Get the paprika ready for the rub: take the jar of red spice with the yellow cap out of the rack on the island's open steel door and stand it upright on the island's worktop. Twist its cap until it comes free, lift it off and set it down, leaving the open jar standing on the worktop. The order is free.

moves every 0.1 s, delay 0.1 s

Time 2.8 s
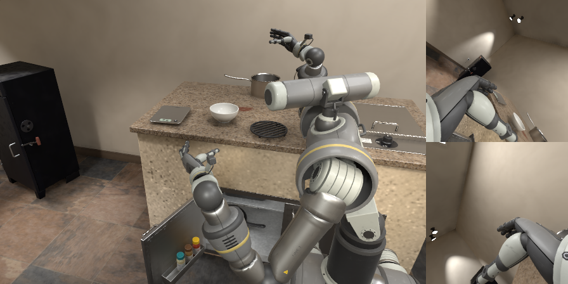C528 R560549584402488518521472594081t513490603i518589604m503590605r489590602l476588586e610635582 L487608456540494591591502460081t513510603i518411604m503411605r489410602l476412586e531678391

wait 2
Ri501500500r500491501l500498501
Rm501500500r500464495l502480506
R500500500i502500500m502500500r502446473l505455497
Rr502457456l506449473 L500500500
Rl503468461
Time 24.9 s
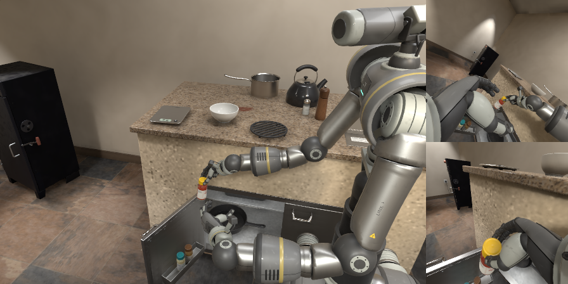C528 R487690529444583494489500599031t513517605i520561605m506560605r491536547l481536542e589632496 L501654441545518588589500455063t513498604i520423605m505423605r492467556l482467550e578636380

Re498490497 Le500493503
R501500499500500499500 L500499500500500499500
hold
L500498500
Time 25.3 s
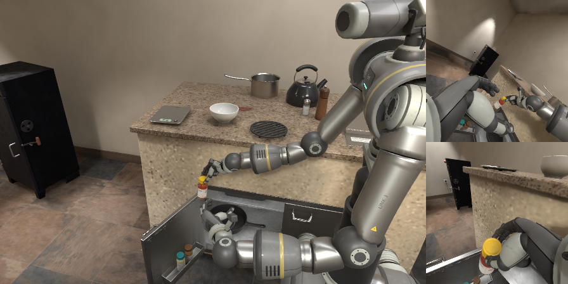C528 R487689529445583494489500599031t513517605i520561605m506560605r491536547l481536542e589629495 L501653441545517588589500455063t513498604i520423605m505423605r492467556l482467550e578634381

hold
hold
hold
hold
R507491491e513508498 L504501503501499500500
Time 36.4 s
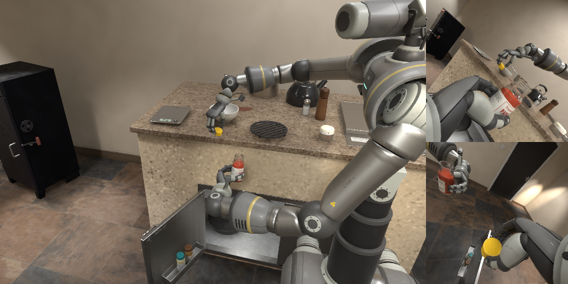C528 R500639551507599488414500449032t513516604i520561605m505560605r491536547l481536542e592580564 L518649486576507564564500423034t513486604i520438605m505439605r491464547l481465543e563631399

R492508548489545497500 L497489515503488498500
R497510547489544499500 L497490514503489499500
R503511545491543500500 L498491513502490499500
R509512542493541501500 L498491512501491499500
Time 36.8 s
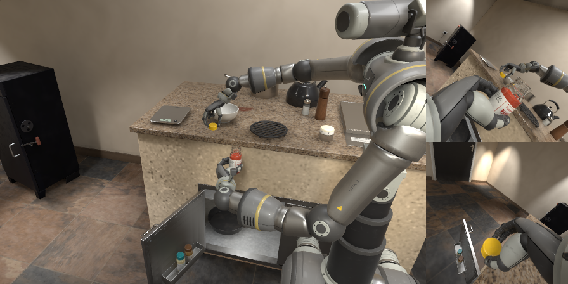C528 R497642571496595470401499512032t513516604i520561605m505560605r491536547l481536542e597581566 L516645493565503576576501435034t513486604i520438605m505439605r491464547l481465543e569634400

R510515532495536502500e513492509 L498492510501492499500
R508518523497530502500 L499494508502493499500
R504519512499519501500 L498496507501494499500
R502519504499508500500 L498496505501496499500
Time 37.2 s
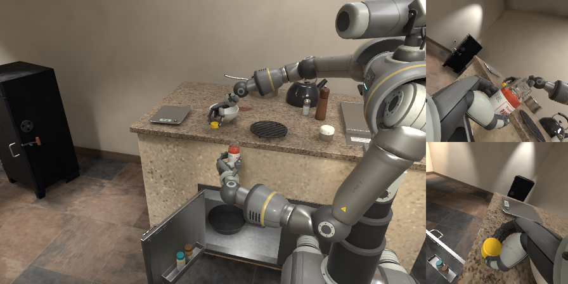C528 R501649584479593471418499557032t513516604i520561605m505560605r491536547l481536542e600579568 L515642497556501583583501444034t513486604i520438605m505439605r491464547l481465543e572635401

R500513501 L500497503501498499500
L500499501
R500500500
hold
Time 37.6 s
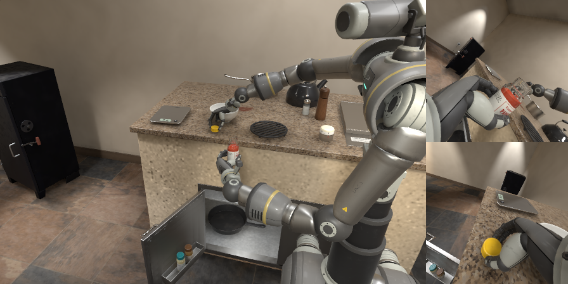C528 R501653584478593471420500560032t513516604i520561605m505560605r491536547l481536542e599581568 L515641499553499585585500447034t513486604i520438605m505439605r491464547l481465543e573635402

hold
R500502500
R500504500
R500505499
R500505500
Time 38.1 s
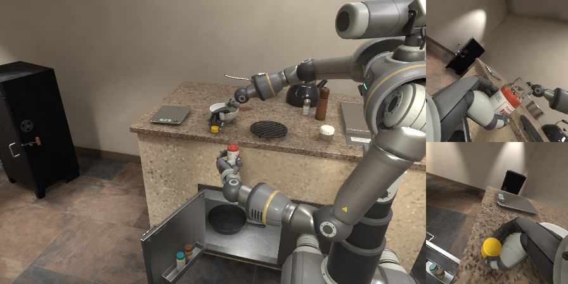C528 R501654584478593471420500560032t513516604i520561605m505560605r491536547l481536542e599581567 L515641499553499585585500447034t513486604i520438605m505439605r491464547l481465543e573635402

R500505501
R500505500
R500505500
R500506500
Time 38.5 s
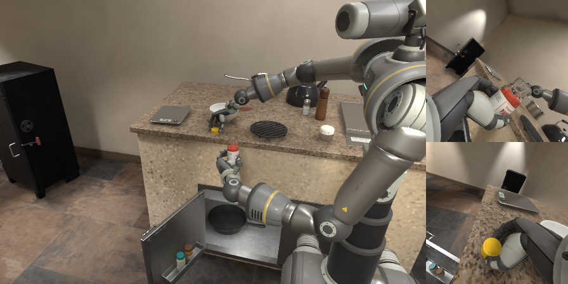C528 R501656584478593471420500560032t513516604i520561605m505560605r491536547l481536542e598583566 L515641499553499585585500447034t513486604i520438605m505439605r491464547l481465543e573635402

R500499500
hold
R500500500
hold
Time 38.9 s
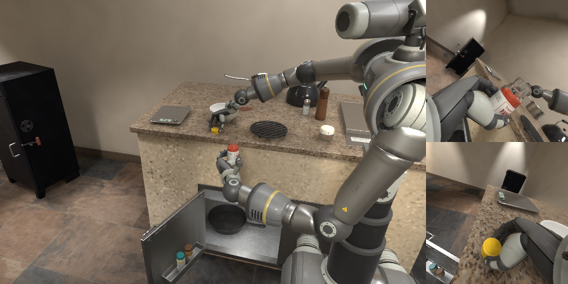C528 R501656584478593471420500560032t513516604i520561605m505559605r491536547l481536542e598582567 L515641499553499585585500447034t513486604i520438605m505439605r491464547l481465543e573635402

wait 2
Rt501512498i499494499m500496499
Rt500502500i500499500m500499500
Rt500499500i500501500m500501500
hold
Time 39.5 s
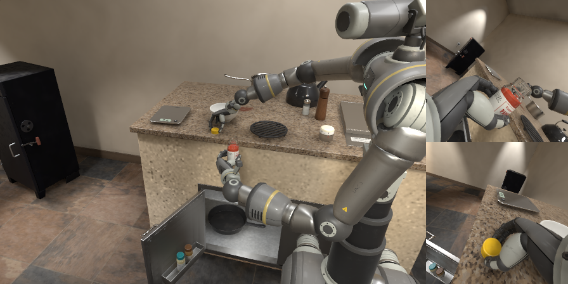C528 R501656584478593471420500560035t513514605i520562605m505561605r491536547l481536542e599582567 L515641499553499585585500447034t513486604i520438605m505439605r491464547l481465543e573635402

Rt500499500i500501500m500501500
Ri500501500m500501500
Rt500496500i500504500m500504500
Rt500494500i500507500m500510500r500500501l500499501
Rt500491500i500510500m500512500r500498505l501498503
Rt500490500i500511500m500514500r500499504l501498505
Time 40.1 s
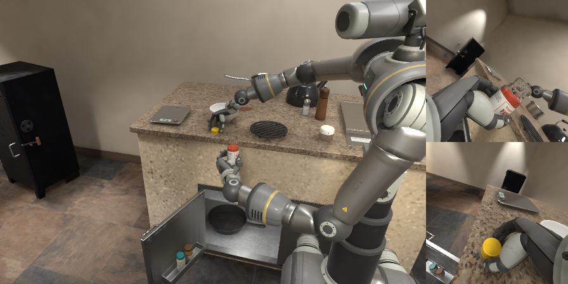C528 R501656584478593471420500560049t513508605i521570606m505569606r491535548l481535544e599582567 L515641499553499585585500447034t513486604i520438605m505439605r491464547l481465543e573635402

Rt499494500m500511499r500499506l500499503
Ri499504500m500508499l501498503
Rm500502500r500499504l501499502
Rm500498500r500500502l501499502
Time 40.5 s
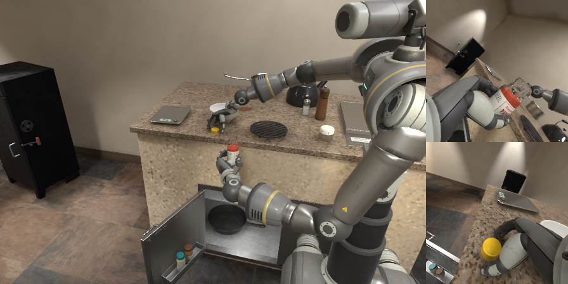C528 R501656584478593471420500560064t512502605i520577606m505580605r491534554l482532548e599582567 L515641499553499585585500447034t513486604i520438605m505439605r491464547l481465543e573635402

R500495499 Lt501481496i499510498m500508498
R500483499m500497500l500500501
R498472494500502501500
R495468479497504503500l500501501
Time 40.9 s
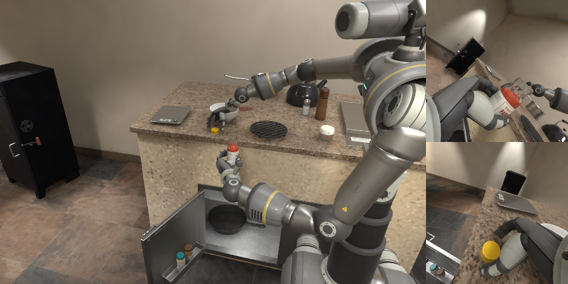C528 R500650583477593471421499561063t512502605i520577606m505577605r491534555l482532549e601579569 L515641499553499585585500447034t512485604i520438605m505439605r491464547l481465543e573635402

R493472463495506505500
R497479452493508506500
R505484447493508507500 Lt503482497
R514485447494507507500
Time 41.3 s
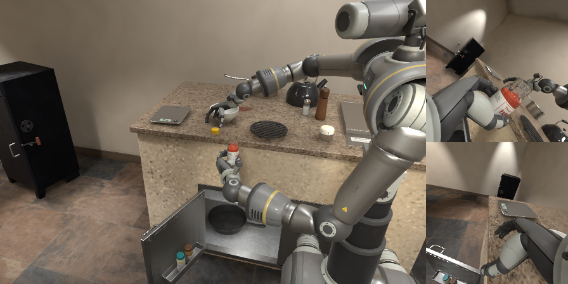C528 R499640564467588466427498569062t512502605i520577606m505577605r491534555l482533550e606578571 L515641499553499585585500447034t512485604i520438605m505439605r491464547l481465543e573635402

R521484450494507506500
R524483451494506505500e518503504
R526482451495505505500e514502503
R526482451495505505500e510505501
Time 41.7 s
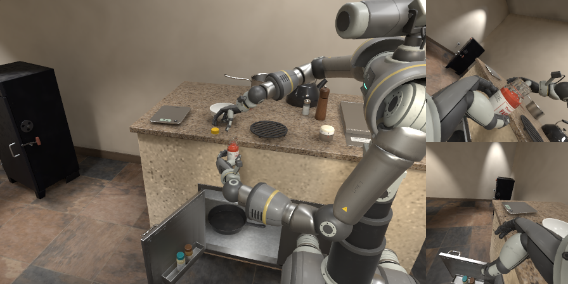C528 R508632543456582464434498575062t512502605i520577606m505577605r491534555l482533550e614580573 L515641499553499585585500447034t513485605i520438605m505439605r491464547l481465543e573635402

R526483450495505505500e506507500
R526483451495505505500e502508498
R525484450495505505500e495511495
R524486450495506505500e488515492
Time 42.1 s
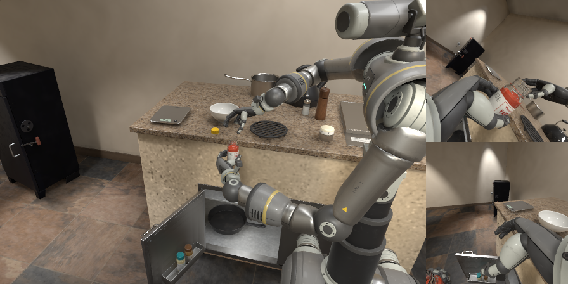C528 R519625521447576462440498580062t512502605i520577606m505577605r491534555l482533550e615584572 L515641499553500585585500447034t513485605i520438605m505439605r491464547l481465543e573635402

R518492452496505504500
R505504457497503503500
R493514465497502502500
R486520477
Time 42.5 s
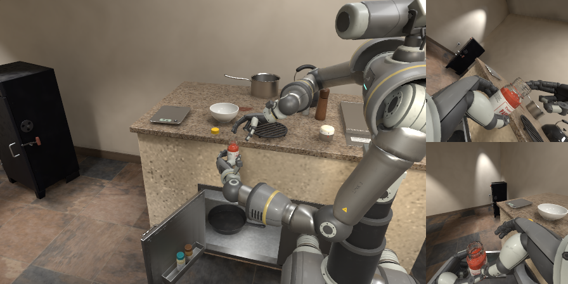C528 R521625503441571462445500584062t512502605i520577606m505577605r491534555l482533550e606594565 L515641499553499585585500447034t513485605i520438605m505439605r491464547l481465543e573636402

R485520486
R487516492e488508489
R491511494e491503493
hold
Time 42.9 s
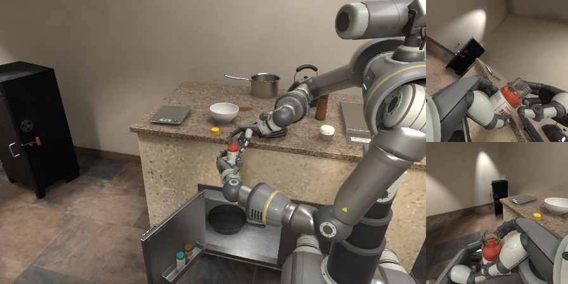C528 R516632498441571462445500584062t512502605i520577606m505577605r491534555l482533550e600598560 L515641499553500585585500447034t513485605i520438605m505439605r491464547l481465543e573635402

hold
hold
R500500500 Lt503481496
Rm500499500
Rt500504500i500497500m500495500
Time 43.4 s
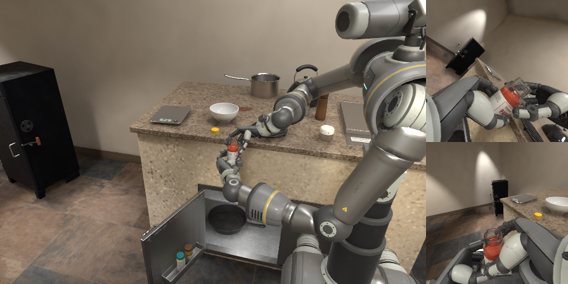C528 R516632498441571462445500584062t512502605i520577606m505577605r491534555l482533550e600598560 L515641499553499585585500447034t513485605i520438605m505439605r491464547l481465543e573635402

Ri500496500
Rt500504500m500495500
Rt500504500i500496500m500495500
Rt500504500i500496500m500495500
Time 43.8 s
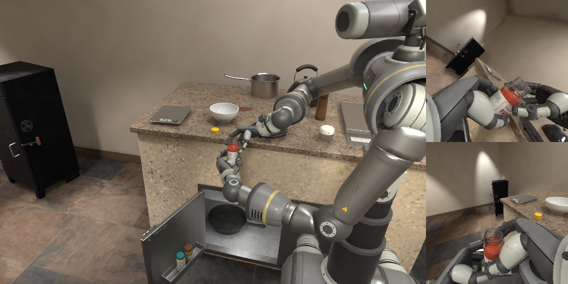C528 R516632498441571461445500584054t512506605i520574606m505571605r491534555l482533550e600598560 L515641499553499585585500447034t513485605i520438605m505439605r491464547l481465543e573635402

Rt500504500i500496500m500495500
Rt500504500i500496500m500495500
Rt500504500i500496500m500498500
Rt500504500i500495500m500501500
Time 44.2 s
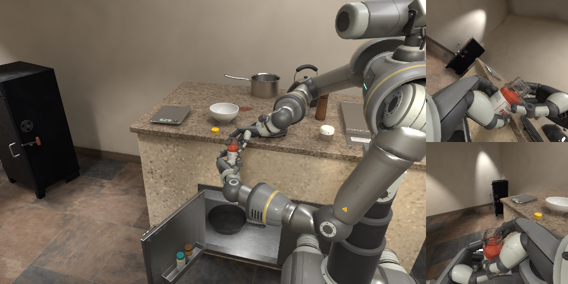C528 R516632498441571462445500584044t512510605i520569606m505566605r491534555l482533550e600598560 L515641499553499585585500447034t513486605i520438605m505439605r491464547l481465543e573635402

Rt500504500i500495500m500501500
Rt500504500i500498500
Rt500504500i500501500
Rt500502500i500497500m500498500
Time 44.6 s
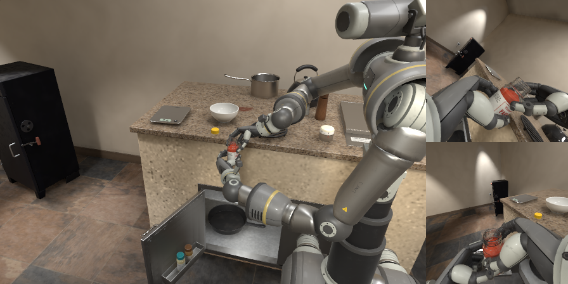C528 R516632498441571461445500584040t512514605i520566606m505567605r491534555l482533550e600598560 L515641499553499585585500447034t513485605i520438605m505439605r491464547l481465543e573635402

R500500500t501510498i500492499m500494499r500500499l500500498
Rt501518496i499488498m500490498r500500497
Rt502520495i499488497m500490497l501500498
Rt502521494i499486497m500489497l501501498
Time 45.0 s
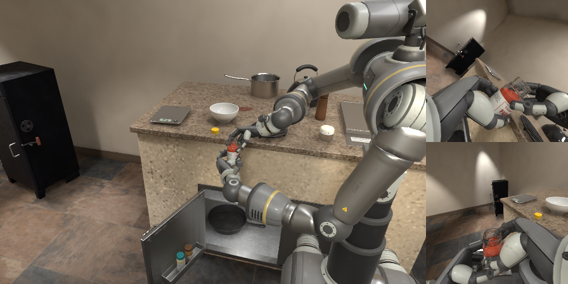C528 R516632498441571461445500584037t512516604i520565605m505565605r491534553l482533548e600598560 L515641499553499585585500447034t513485605i520438605m505439605r491464547l481465543e573635402

Rt502521495r500500498
Rr500500498l500500498
Rr500500498l500500498
Lt502484497i499508498m500507498
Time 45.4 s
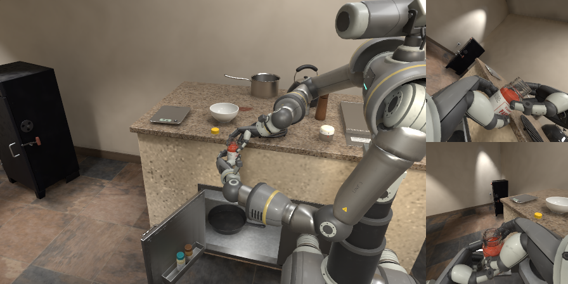C528 R516632498441571461445500584036t513516604i520564605m506564605r491534551l482534546e600598560 L515641499553499585585500447034t513486605i520438605m505439605r491464547l481465543e573635402

Ri498488498m499491498r500501498l500501498 Lt501493499i499504499m500503499
Lt500501500i500499500m500499500
hold
Rr500501498l500501499 Li500499500m500499500
Lt501500500i500499500m500499500
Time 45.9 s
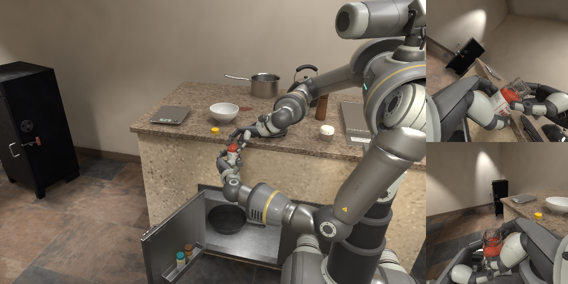C528 R516632498441571461445500584036t512516604i520564605m505564605r491535549l482535544e600598560 L515641499553499585585500447038t513488605i520437605m505437606r491464547l481465543e573635402

Lt500502500i500498500m500498500
Lt500506500i500494500m500493500r500500501l500500501
Lt500508500i500491500m500490500r500501504l500501503
Lt500509500i500489501m500489500r500501503l501503504
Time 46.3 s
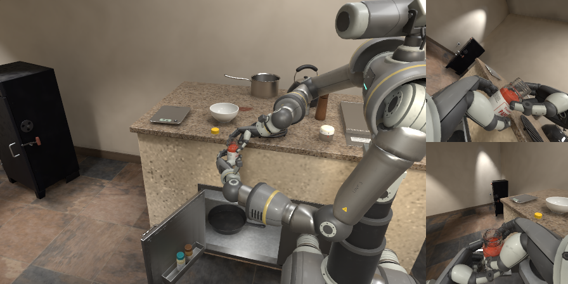C528 R516632498441571461445500584036t512516604i520564605m505564605r491536547l481535543e600598560 L515641499553499585585500447049t513492605i520431605m506431606r491464548l481465544e573635402

Li500492500m500492500r500502505l501501503
Lr500500503
Lr500499503l500500501
Li500499500r500500502l500500501
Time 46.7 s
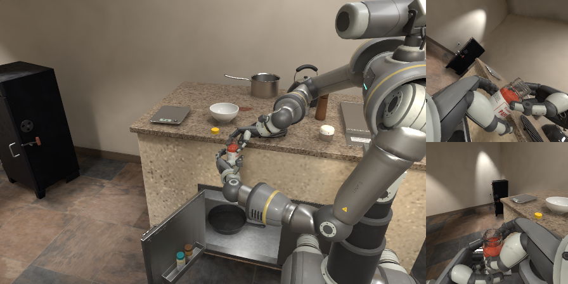C528 R516632498441571461445500584036t512516604i520564605m505564605r491536547l481535543e600598560 L515641499553499585585500447062t513498605i520423605m506423606r491465553l482466547e573635402

Lr500500502l500500501
Ll500500501
R500499501 Lr500500501l500500501
R500499511500502500500 L495500492r500501501l500500501
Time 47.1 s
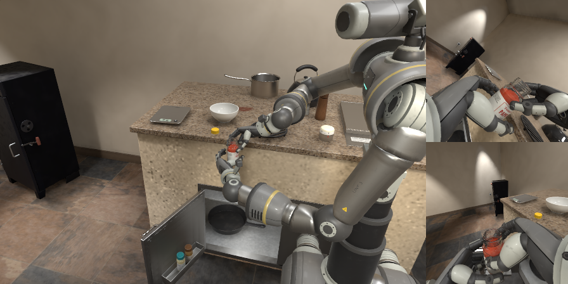C528 R516632499441571462445500584036t512516604i520564605m505564605r491536547l481535543e600598560 L515641499553499585585500447063t513499605i520423605m506423606r491465555l481467548e573635402

R499499523500503500500 L490500482l501500501
R499500538500505500500 L486501471499499501500
R499500549500506500500e522483518 L485502462497498501500l501500501
R499499554500507500500e523480518 L489504456495497502500
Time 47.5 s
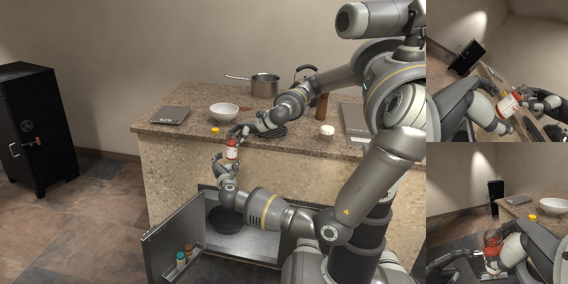C528 R515632513438571466451500587036t512516604i520564605m505564605r491536547l481535543e607594565 L509641487552502586586500448063t513499605i520423605m506423606r491466555l482467549e571635395

R498498555500507500500e523481516 L496505454493495504500
R499499555500507500500e522482513 L501506456492494504500
R500499556501507500500 L504506460492494504500
R502499556500506500500 L503505467493495504500
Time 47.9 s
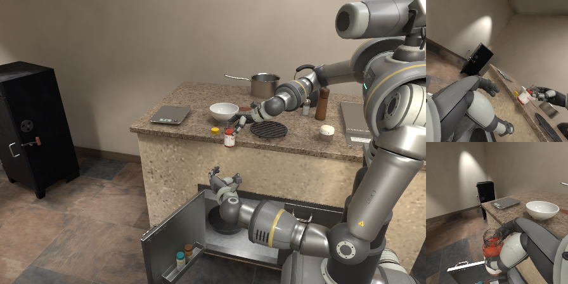C528 R515632537435571472461500592036t512516604i520564605m505564605r491536547l481535543e617586571 L508644469544514589589500455063t513499605i520423605m506423606r491466556l482467550e576634380

R504500556500506500500 L503505474494496503500
R507500556500506500500 L502502484496497502500
R510501554500506500500
R513502552500505500500e519484506
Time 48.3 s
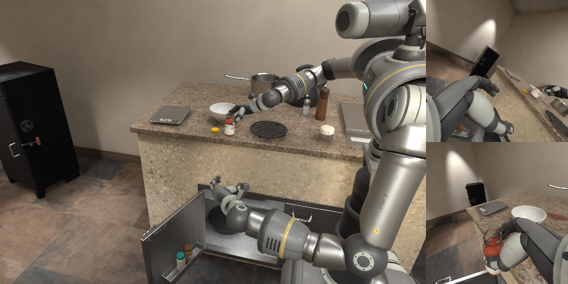C528 R518632561433571478469500595036t512516604i520564605m505564605r491536547l481535543e626580574 L509645461540521589591500459063t513499605i520423605m506423606r491466556l482467550e580632373

R514504548500505500500e516485505
R512507540501504500500
R509512530501503500500 L500500500
R505515518
